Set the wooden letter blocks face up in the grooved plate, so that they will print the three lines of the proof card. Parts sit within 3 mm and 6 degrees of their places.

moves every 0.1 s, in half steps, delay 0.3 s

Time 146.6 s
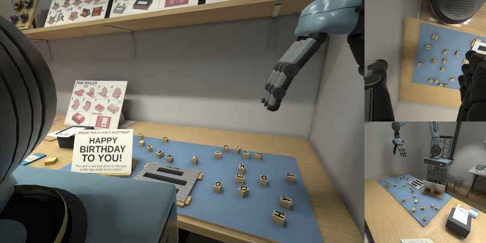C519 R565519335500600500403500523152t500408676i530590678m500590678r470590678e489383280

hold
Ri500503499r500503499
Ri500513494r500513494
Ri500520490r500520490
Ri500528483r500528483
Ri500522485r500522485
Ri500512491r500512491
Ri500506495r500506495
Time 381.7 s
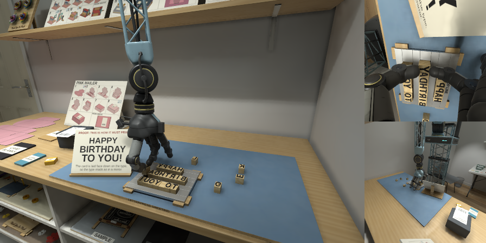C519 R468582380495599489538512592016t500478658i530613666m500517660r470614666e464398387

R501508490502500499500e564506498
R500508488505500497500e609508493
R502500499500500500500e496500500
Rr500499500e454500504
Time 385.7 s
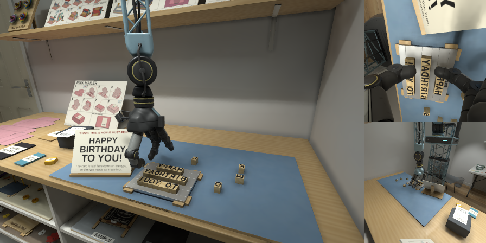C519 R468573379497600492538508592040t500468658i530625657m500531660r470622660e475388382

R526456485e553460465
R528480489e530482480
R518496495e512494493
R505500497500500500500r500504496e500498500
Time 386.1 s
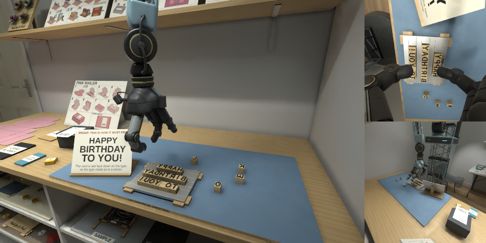C519 R473559377500600500538500593045t500465658i530625657m500532660r470622659e491376373

Re495500503
hold
hold
hold
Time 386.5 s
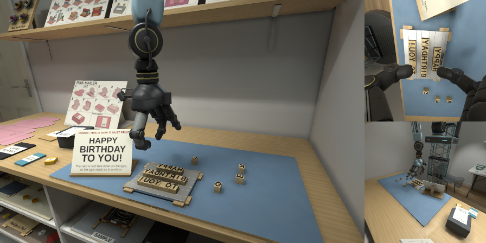C519 R475558376500600500538500593045t500464658i530625657m500532660r470622659e493375372

hold
hold
R500500500
hold
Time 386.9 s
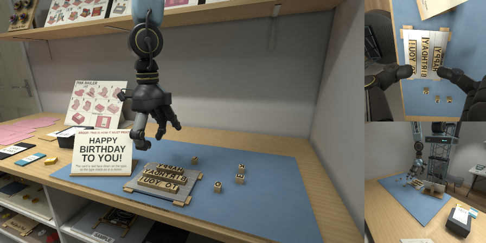C519 R476559376500600500538500593045t500464658i530625657m500532660r470622659e493375372

hold
hold
hold
hold
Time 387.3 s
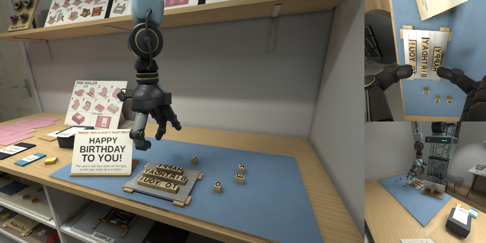C519 R476559376500600500538500593045t500464658i530625657m500532660r470622659e493375372

hold
hold
hold
hold
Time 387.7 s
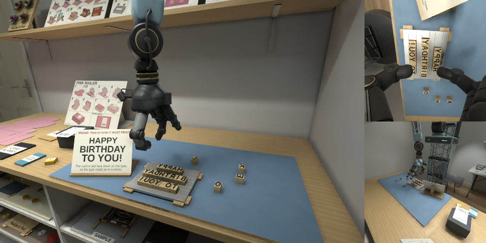C519 R476559376500600500538500593045t500464658i530625657m500532660r470622659e493375372

done
